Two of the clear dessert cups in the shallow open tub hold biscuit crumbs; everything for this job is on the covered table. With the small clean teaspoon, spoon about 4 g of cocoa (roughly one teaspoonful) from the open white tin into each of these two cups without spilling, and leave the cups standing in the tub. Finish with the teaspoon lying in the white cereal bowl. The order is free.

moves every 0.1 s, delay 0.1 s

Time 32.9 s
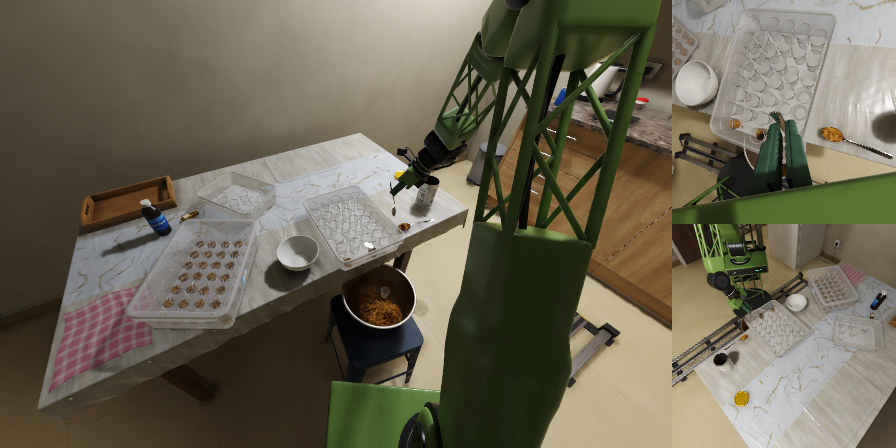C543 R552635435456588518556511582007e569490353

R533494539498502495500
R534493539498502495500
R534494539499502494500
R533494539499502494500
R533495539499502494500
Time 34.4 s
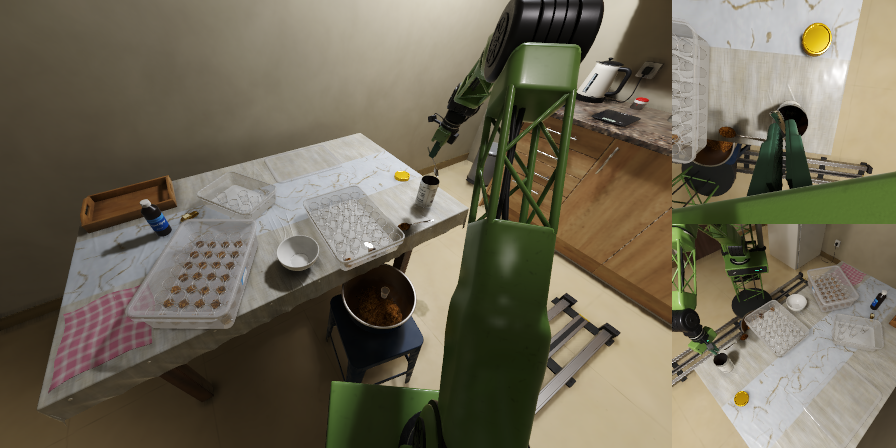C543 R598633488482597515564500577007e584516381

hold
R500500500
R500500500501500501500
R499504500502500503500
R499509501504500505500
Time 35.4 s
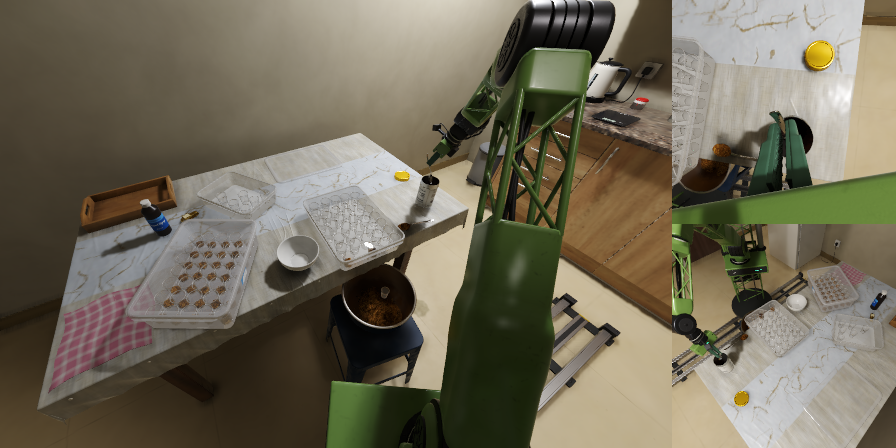C543 R597642489466589529564500577007e591519381

R500533501508500509500
R499533500506500507500
R500531500505501505500
R502524499503501504500
R501516499502500502500
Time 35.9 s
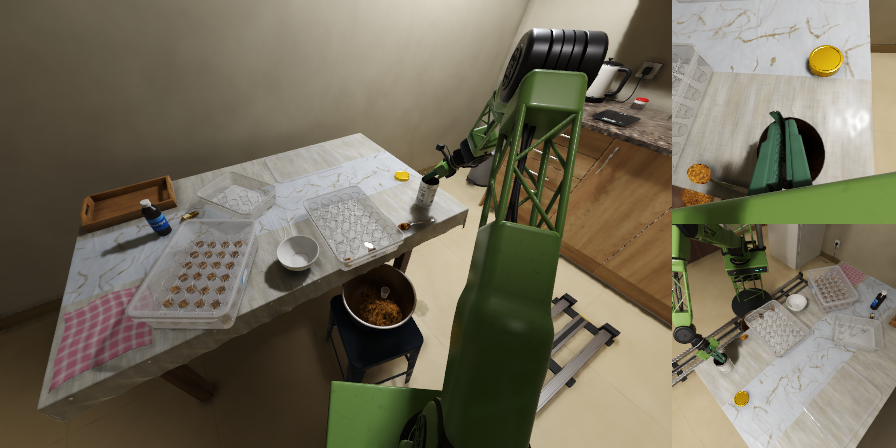C543 R597660490452577542565499576007e600529387

R501511498
R501508499498500498500
R502506499495500495500
R503504497493500493500
R504503496493500491500
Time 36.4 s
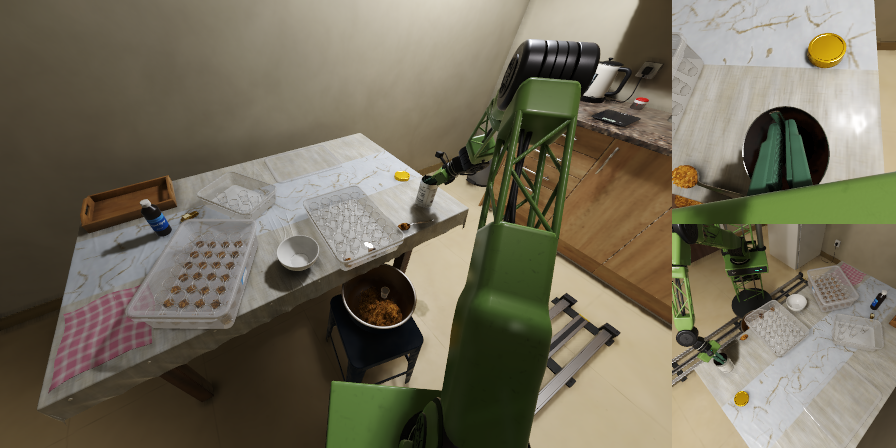C543 R598666489453579540565499576007e600532389

R505503497493500491500
R504504497492500491500
R504504496492500491500
R502501497493500492500
R501497499494500493500
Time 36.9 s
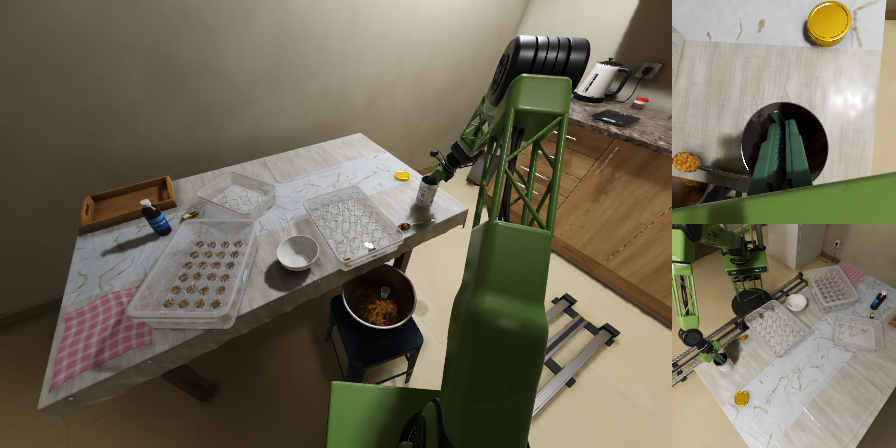C543 R600667487467590529564499577007e595531390

R499487502493500491500
R496478504491500490500
R493479505490500488500
R493486505489500487500
R492491506489500486500
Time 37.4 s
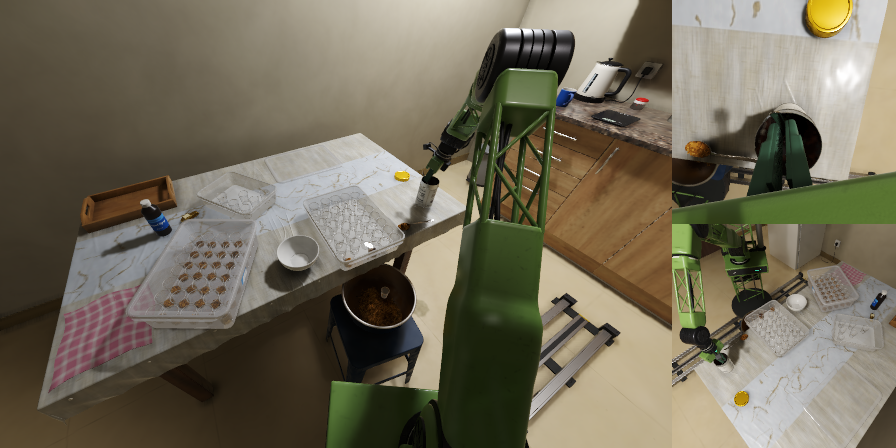C543 R599660488484598515564499577007e587528390

R493493506488500486500
R494495506488500486500
R494497505488500486500
R494497504488500486500
R494499504488500486500
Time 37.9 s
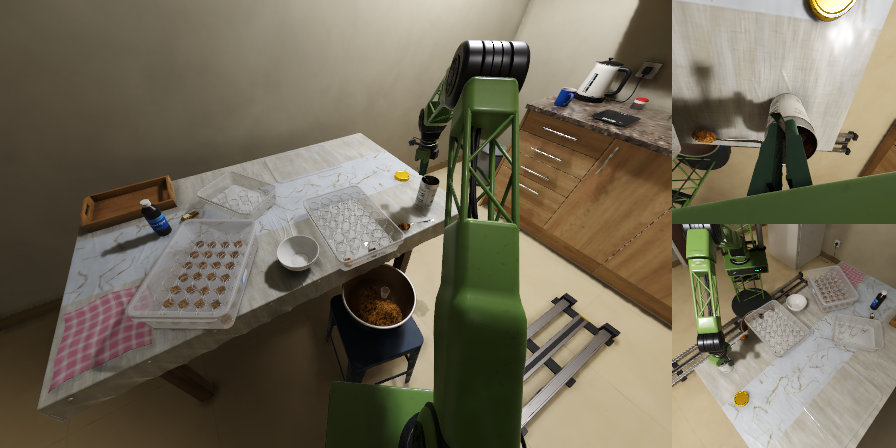C543 R596656491509599493564499577007e574534397

R495500504489500487500
R495501504489500487500
R495502503489500487500
R495503503488500487500
R497502502488500487500
